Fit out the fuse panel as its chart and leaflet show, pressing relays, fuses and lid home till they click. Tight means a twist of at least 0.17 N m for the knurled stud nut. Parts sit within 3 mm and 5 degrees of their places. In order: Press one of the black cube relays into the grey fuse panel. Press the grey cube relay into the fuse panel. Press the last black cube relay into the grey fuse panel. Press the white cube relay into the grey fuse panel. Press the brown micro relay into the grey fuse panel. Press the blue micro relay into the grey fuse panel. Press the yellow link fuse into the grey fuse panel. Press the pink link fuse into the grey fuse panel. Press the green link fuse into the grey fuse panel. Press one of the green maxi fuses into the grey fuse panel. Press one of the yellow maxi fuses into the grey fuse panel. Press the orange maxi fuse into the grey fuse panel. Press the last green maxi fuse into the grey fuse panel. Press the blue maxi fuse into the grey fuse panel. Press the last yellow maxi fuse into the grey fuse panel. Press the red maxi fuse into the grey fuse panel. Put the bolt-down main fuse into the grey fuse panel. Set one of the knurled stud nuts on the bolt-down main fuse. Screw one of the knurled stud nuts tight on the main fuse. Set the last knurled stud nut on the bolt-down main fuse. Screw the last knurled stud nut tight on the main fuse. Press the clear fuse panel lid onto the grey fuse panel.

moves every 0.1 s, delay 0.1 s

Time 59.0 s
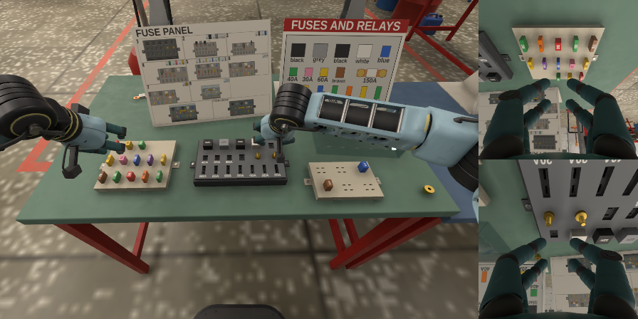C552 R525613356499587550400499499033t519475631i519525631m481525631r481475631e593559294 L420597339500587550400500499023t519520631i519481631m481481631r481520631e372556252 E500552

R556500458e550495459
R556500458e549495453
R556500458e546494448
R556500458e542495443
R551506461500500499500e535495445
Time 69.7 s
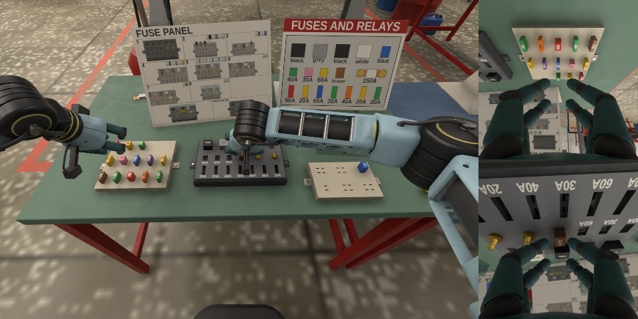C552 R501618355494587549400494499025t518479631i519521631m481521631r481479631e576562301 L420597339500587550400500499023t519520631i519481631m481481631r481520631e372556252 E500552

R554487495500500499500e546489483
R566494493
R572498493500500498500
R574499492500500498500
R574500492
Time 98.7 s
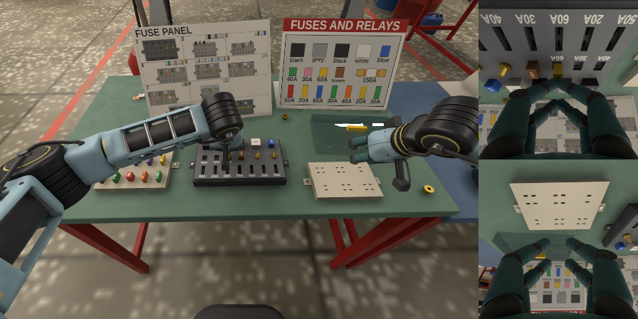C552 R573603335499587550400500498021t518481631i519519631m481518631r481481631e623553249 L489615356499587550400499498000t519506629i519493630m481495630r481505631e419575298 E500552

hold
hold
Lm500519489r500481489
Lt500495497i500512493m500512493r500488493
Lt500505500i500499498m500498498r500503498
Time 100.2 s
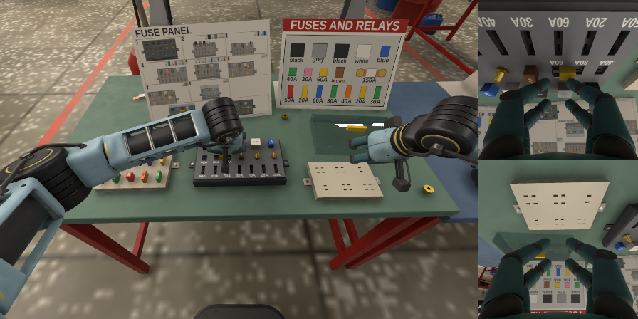C552 R573603335499587550400500498021t518481631i519519631m481518631r481481631e623553250 L488618356499587550400499498021t518518631i519481631m481481631r481519631e419576298 E500552

hold
hold
L499501500t501497501i500505500m500505500r500495500
L499498500
L497497503t501496501i500505500m500505500r500495500
L496496506t500495500i500505500m500505500r500494500
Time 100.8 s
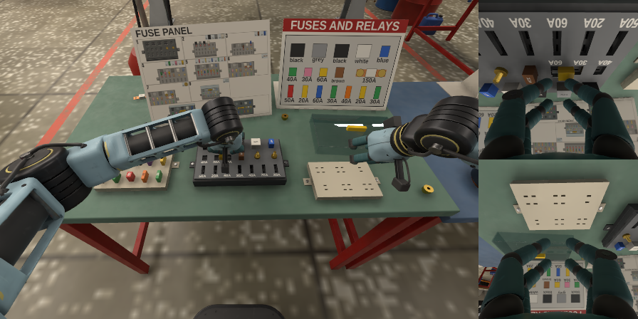C552 R573603336499587550400500498021t518481631i519519631m481518631r481481631e623553250 L488618357498587549400499498014t519515631i519485631m481485631r481515631e419576298 E500552

L493496509t500495500i500505500m500505500r500495500
L491497511t500494500i500505500m500505500r500495500
L491499510t500495500i500505500m500505500r500494500
L491500509t500494500i500505500m500505500r500495500
L494501506t500495500i500505500m500505500r500495500
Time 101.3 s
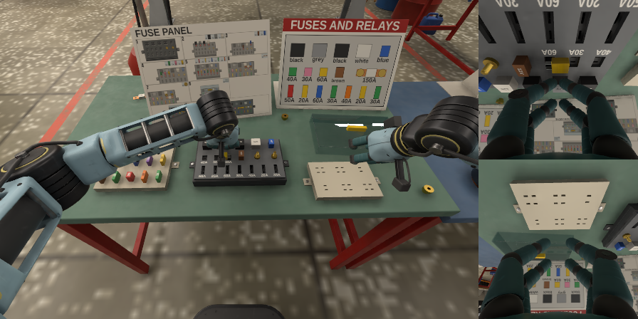C552 R573603335499587550400500498021t518481631i519519631m481518631r481481631e623553249 L485617361499587549400499498000t519507631i519492631m481492631r481507631e418575298 E500552

L496502504t500493497i500511495m500511495r500489495
Lt500483490i500526484m500526485r500474484e500497501
L498502500t500488493i500519490m500518490r500482490
Lt500480488i500530480m500530480r500470480
Lt500472481i500540467m500539467r500460467
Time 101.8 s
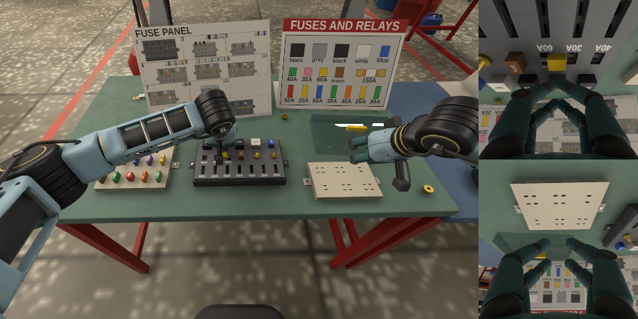C552 R573603335499587550400500498021t518481631i519519631m481518631r481481631e623553250 L484618362499587550400499498000t519504630i519494631m481495631r481505631e418574298 E500552

hold
Lt500473481r500461467
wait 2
L499505499t500476484i500537471m500536471r500464471
L499509499t500482488i500530479m500529479r500471479
L499512499t500488493i500521487m500520487r500480487
L499514499t500494496i500511493m500511493r500489493
L499509499t500485491i500524484m500524483r500476483
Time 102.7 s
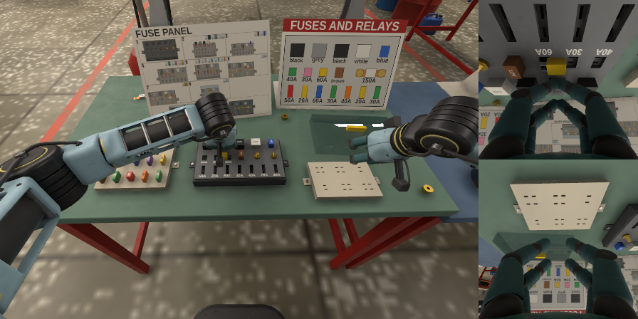C552 R573603335499587550400500498021t518481631i519519631m481518631r481481631e623553250 L485621362499587549400500498000t519505630i519494630m481494630r481505631e418576298 E500552

L499505498t500475483i500536470m500536470r500464469
L499503496t500474482i500538469m500538469r500462468
L499503495
L499502493
L499502491t500474483
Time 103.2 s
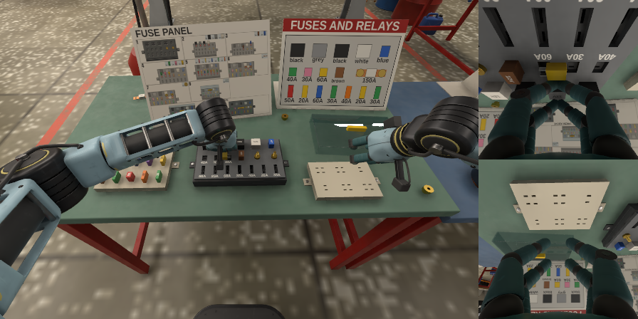C552 R573603335499587550400500498021t518481631i519519631m481518631r481481631e623553250 L484622361499586550400500498000t519504629i519495630m481495630r481504630e417576297 E500552

L499502490i500538469m500538469
L499502490i500539469r500462469
Lt500474483
Li500539468r500462468
L500500499
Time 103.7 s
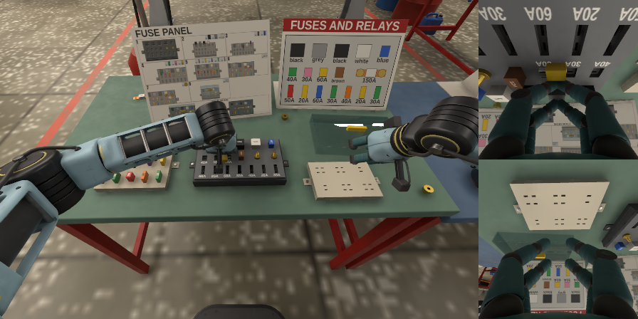C552 R573603335499587550400500498021t518481631i519519631m481518631r481481631e623553250 L484621359499586550400500498000t519504629i519495630m481495630r481504630e416577297 E500552

L500497500
L500491501
L500485501
L499485500
hold
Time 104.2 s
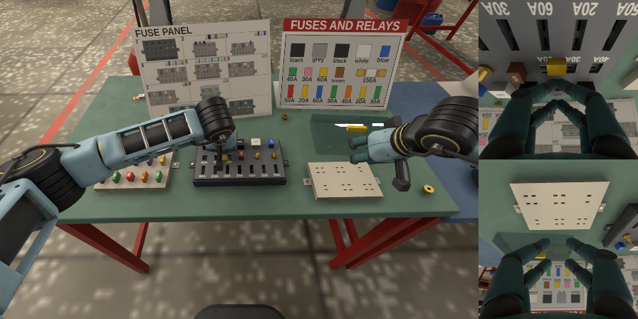C552 R573603335499587550400500498021t518481631i519519631m481518631r481481631e623553249 L485618359499587550400499498000t519504629i519495630m481495630r481504630e417575297 E500552

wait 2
Lt500479487i500533476m500532476r500468476
Lt500485491i500526484m500525484r500475484
Lt500491495i500517491m500516491r500484491
Lt500497499i500507497m500506497r500494497
L499499498t500501500i500502499m500502499r500498499
Lm500502499r500498499
Li500502498r500498498
hold
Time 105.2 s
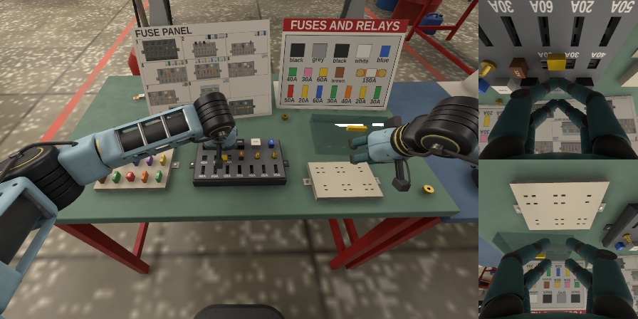C552 R573603335499587550400500498021t518481631i519519631m481518631r481481631e623553249 L484617359499587550400499498000t519507630i519493630m481493630r481506630e417575297 E500552

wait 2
R488500502499494500500t500497500i500503500m500504500r500497500 L498489498m500502499
R475501504498488500500 L493479497t500503500i500498500m500497500r500502500
R463502507497482499500 L479474493t500511501i500490501m500489501r500511501
R456502508496479499500e490499535 L463476489t500516501i500485501m500484501r500516501
R453502508496478499500e488498537 L449480484
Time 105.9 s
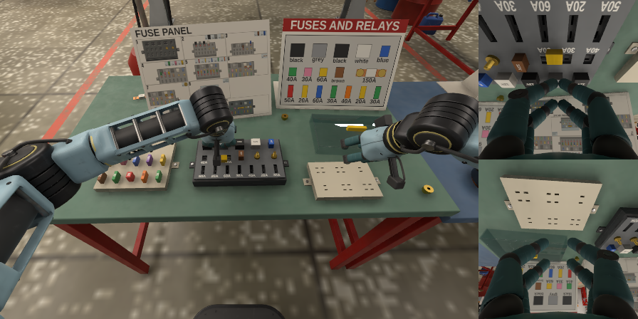C552 R566604337493588547401500486027t518478631i519522631m481522631r481478631e621554257 L481612358499587550400500498008t519513631i519488631m481488631r481512630e412573296 E500552

R452502508496477499500 L441483481t500507500m500492500
R452503508496477498500 L437485480t500501500i500497500m500498500r500503500
R452503508496477498500 L436485480
R453503508496477498500 L435486479i500501500m500501500r500499500e451486460
R453503508496477498500 L435486479t500499500e453482456
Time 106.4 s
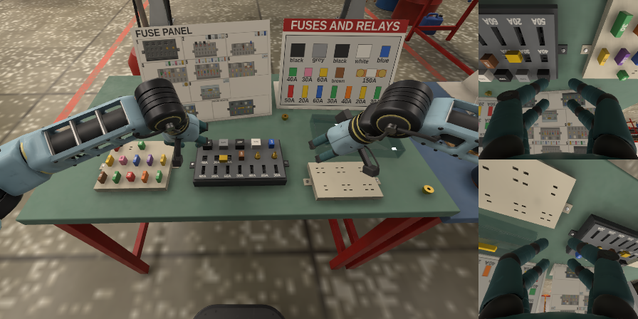C552 R547605340482591538410501456027t518478631i519522631m481522631r481478631e615554272 L459605351499586550400500499028t519522631i519478631m481478631r481522631e392569284 E500552

R453503507496476498500 L435486479m500501500
R452503507497477498500 L436486479r500499500
R452503507497477497500 L438486480500499500500
R453503507497477497500 L441487481t500499500i500501500m500501500r500499500
R453503507497477497500e462499533 L449489483
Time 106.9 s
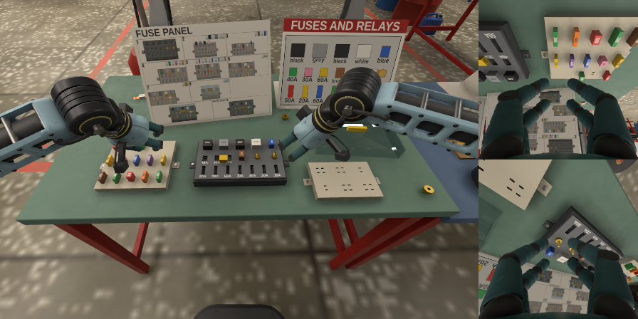C552 R528607344475594525429500430027t518478631i519522631m481522631r481478631e603554286 L434600343499586550400500498026t519521631i519479631m481479631r481521631e376561263 E500552

R454503507498477497500 L459490486
R454503507498477497500 L474493490
R454503506499477497500
R454503506499477496500
R454503506499477496500
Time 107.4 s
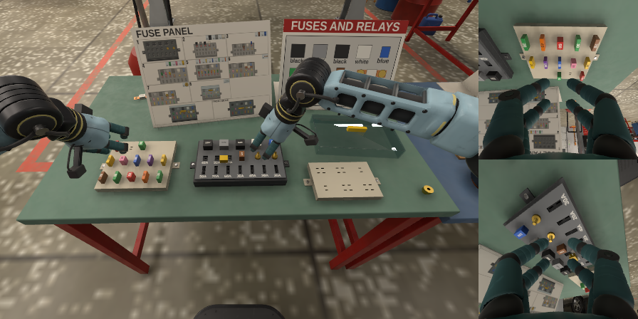C552 R510609347473596513455500411027t518478631i519522631m481522631r481478631e587555298 L421597339499586550400500498024t519520631i519480631m481480631r481520631e372557253 E500552

R455503506499477496500
R455503505499477496500 L500499499
R455503505500477496500
R456504505500478496500
R463509504501482497500
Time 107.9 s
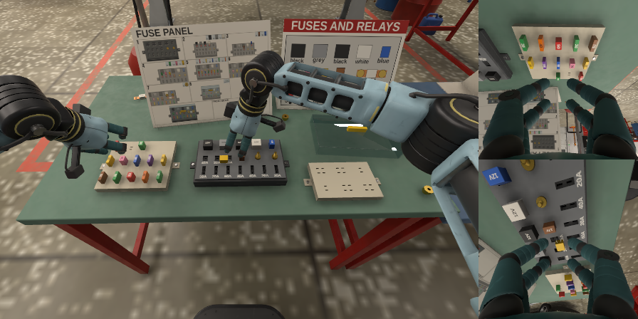C552 R490611349477597502489499401027t518478631i519522631m481522631r481478631e565555304 L421597339499587550400500498024t519520631i519480631m481480631r481520631e372557253 E500552

R472513503501486497500
R483512501501491499500
hold
hold
R501500499501500500500
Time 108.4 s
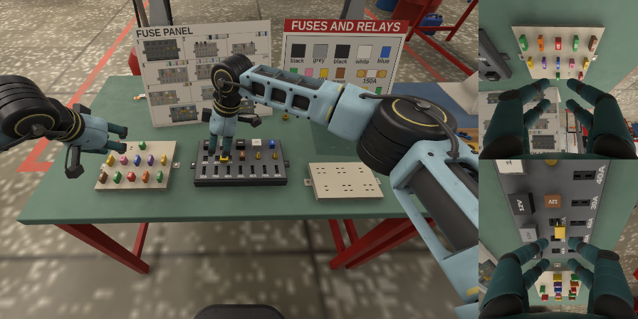C552 R482615350479598499502499400027t518478631i519522631m481522631r481478631e555557304 L421597339499587550400500498024t519520631i519480631m481480631r481520631e372557253 E500552

hold
hold
hold
hold
L502500499
hold
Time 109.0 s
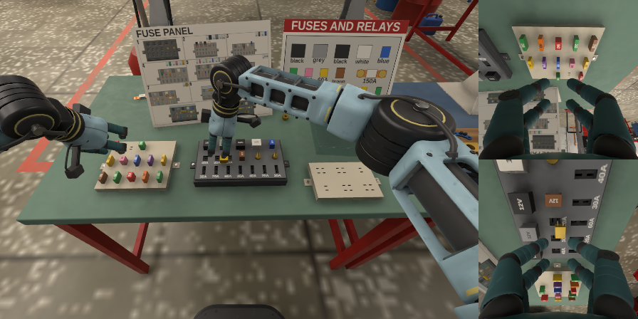C552 R482615350480598500502500400027t518478631i519522631m481522631r481478631e555557304 L421597339499587550400500498024t519520631i519480631m481480631r481520631e372557253 E500552

hold
L502499499
hold
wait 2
R501506498
R501512497
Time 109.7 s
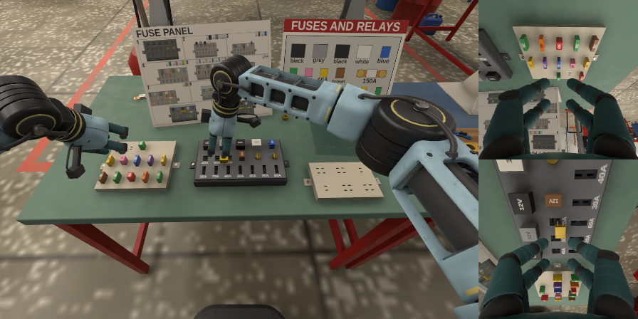C552 R482615350480598500502500400027t518478631i519522631m481522631r481478631e555557304 L421597339499587550400500498024t519520631i519480631m481480631r481520631e372557253 E500552

R501517497
R501519497
R501518498
R501517498
R501511498
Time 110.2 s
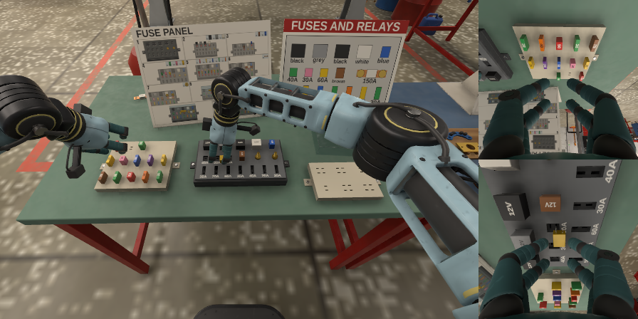C552 R482622349480598499502500400027t518478631i519522631m481522631r481478631e555560304 L421597339499587550400500498024t519520631i519480631m481480631r481520631e372557253 E500552

hold
hold
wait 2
R502501499499500501500
R502502499
Ri500501500
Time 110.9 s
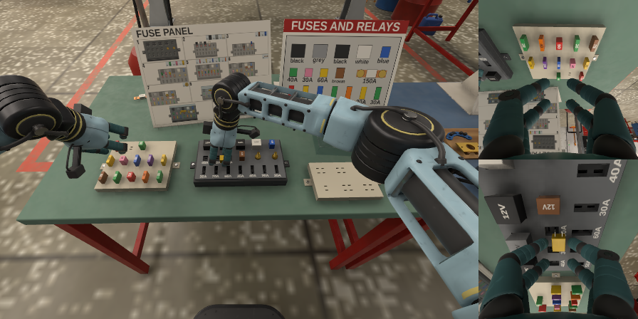C552 R482624349479598499502499400027t518478631i519521631m481522631r481478631e555561304 L421597339499587550400500498024t519520631i519480631m481480631r481520631e372557253 E500552

hold
hold
Rt500510500i500490500m500489500r500510500
Rt500510497i500485495m500484495r500516495
Rt500521491i500468485m500469485r500531485
Rt500525487i500464477m500465478r500535477
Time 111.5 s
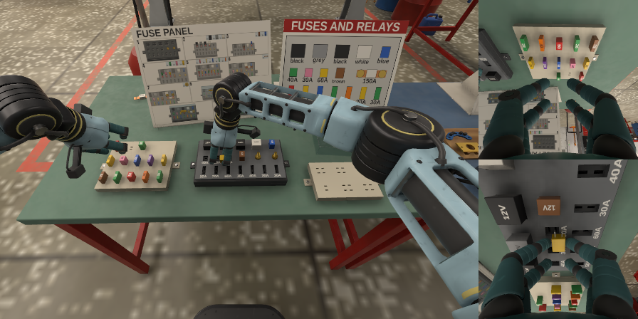C552 R482624349479598499502499400014t518484630i519515630m481512629r481489629e555561304 L421597339499587550400500498024t519520631i519480631m481480631r481520631e372557254 E500552

Ri500465478r500527482
Rt501524488i500464477m500475483
Rt501525487i500463476m500474482r500526482
Ri500462475m500473481r500527481
R501498499
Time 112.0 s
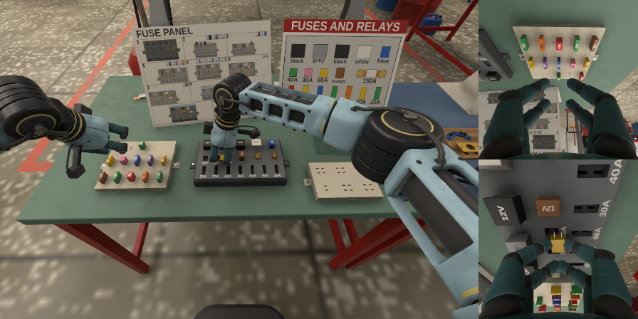C552 R482624349479598499502499400012t519486629i519514629m481505626r481495626e555561304 L421597339499587550400500498024t519520631i519480631m481480631r481520631e372557254 E500552

R501493499
R501488499
R501484499t499521490i500468481m500479486r500521486
R501483499t499515494i500476488m500487493r500514493
R501482499t500510497i500482493m500493497r500507497
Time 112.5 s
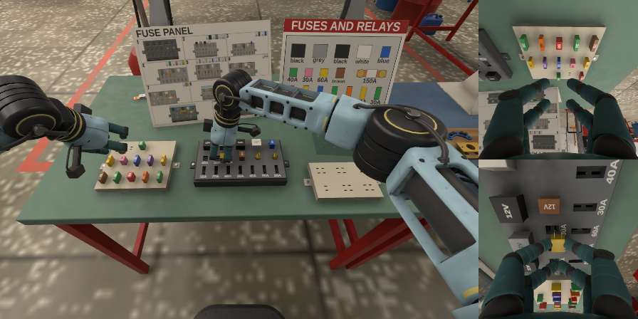C552 R482621349479598499502499400012t519486629i519514630m481505626r481495626e556560304 L421597339499587550400500498024t519520631i519480631m481480631r481520631e372557253 E500552

R501485499
R501490499t500511496r500508496
hold
hold
hold
